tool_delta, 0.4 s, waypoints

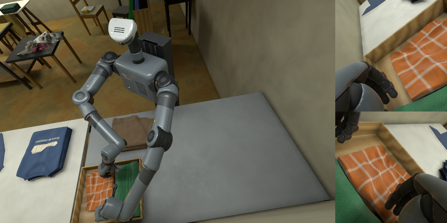R -428 924 208, 12 99 6, -89 14 -43, 30, tips 17 23 124, 26 70 125, 6 70 124, -15 70 121. L -400 925 18, 8 100 1, 97 -8 21, 30, tips 17 -24 124, 26 -70 125, 6 -70 125, -15 -70 121. Base. Camera 999, -9 82 56, 99 10 0

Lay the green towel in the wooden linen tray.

R501489454500500500499t500501500i500499500m500500500r500500500 L507510451500500500501t500500500i500500500m500501499r500500500 B500500500
